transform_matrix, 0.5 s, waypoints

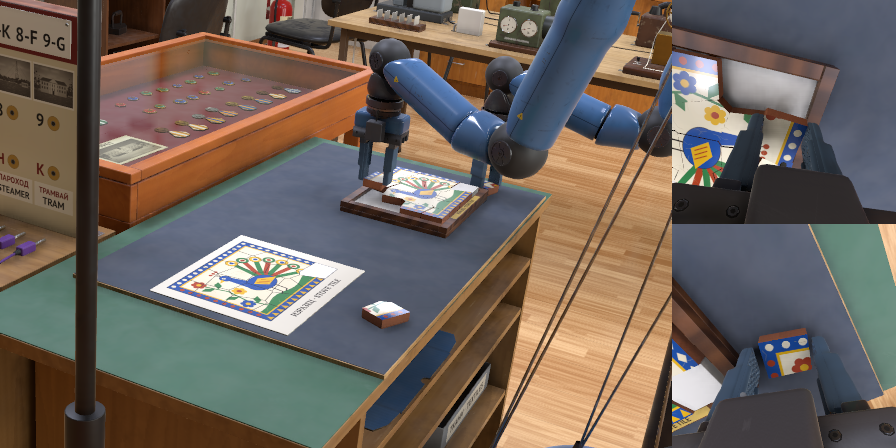R 438 -80 32, 0 0 -100, -1 -100 0, 51. L 501 197 73, 0 0 -100, 92 38 0, 38. Base. Camera -669 1573 687, 63 -69 -37, -71 -70 10
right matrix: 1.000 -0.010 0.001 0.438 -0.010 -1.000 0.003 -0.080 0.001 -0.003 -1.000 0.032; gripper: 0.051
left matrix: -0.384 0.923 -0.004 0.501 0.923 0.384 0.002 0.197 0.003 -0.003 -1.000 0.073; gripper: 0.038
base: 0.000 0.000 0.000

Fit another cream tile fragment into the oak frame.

left matrix: -0.448 0.894 0.004 0.510 0.894 0.448 -0.004 0.189 -0.005 0.001 -1.000 0.071; gripper: 0.000
